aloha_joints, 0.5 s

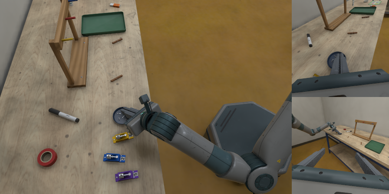R joints 56 37 -31 96 -66 80 -37, 611 -102 233, -6 92 -39, 99 1 -13, 128. L joints -9 48 36 102 -112 68 -22, 552 648 21, 77 -10 -63, -14 -99 0, 3. Torso joints 672. Camera 234 914 734, 34 -43 -83, -78 -62 0
[-0.151, 0.838, 0.629, 1.783, -1.949, 1.189, -0.384, 0.02, 0.975, 0.646, -0.546, 1.684, -1.148, 1.390, -0.637, 1.00, 0.672]

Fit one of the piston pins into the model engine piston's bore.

[-0.160, 0.862, 0.628, 1.846, -2.016, 1.202, -0.329, 0.00, 0.974, 0.647, -0.545, 1.685, -1.148, 1.389, -0.637, 1.00, 0.672]
